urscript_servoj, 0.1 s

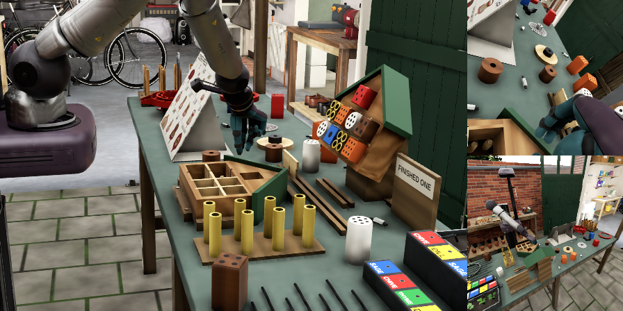R joints 26 52 46 109 -24 5 -31, 516 182 124, 0 6 -100, 59 80 5, 18, tips 15 30 125, 23 63 126, 6 63 126, -10 41 66, -22 39 60. Torso joints 785. Base. Camera 158 -1192 561, 23 92 -31, 97 -23 2
servoj([0.4592, 0.9055, 0.8064, 1.9070, -0.4242, 0.0875, -0.5334])
rq_move(207)
set_thumb([0.015, 0.030, 0.125])
set_index([0.023, 0.063, 0.126])
set_middle([0.006, 0.063, 0.126])
set_ring([-0.010, 0.041, 0.066])
set_little([-0.022, 0.039, 0.060])
set_torso([0.785])
set_base([0.000, 0.000, 0.0000])

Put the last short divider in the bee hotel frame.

servoj([0.0850, 0.8030, 0.4649, 1.8435, -0.1760, -0.1034, -0.2820])
set_index([0.024, 0.063, 0.126])
set_middle([0.006, 0.064, 0.126])
set_little([-0.021, 0.039, 0.060])
set_base([0.000, 0.000, 0.0003])
